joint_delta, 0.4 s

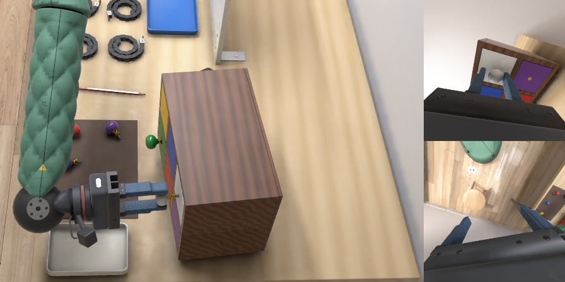R joints 107 27 -85 122 -71 93 -84, 541 47 400, 0 0 -100, 0 100 0, 110. L joints 95 34 -128 80 19 -101 -142, 984 462 167, 47 88 0, 5 -3 -100, 39. Torso joints 678. Camera 1497 41 1222, -42 43 -80, 61 79 10

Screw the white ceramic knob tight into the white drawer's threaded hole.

R501501501500501501499500 L427535632501402480956497 T499
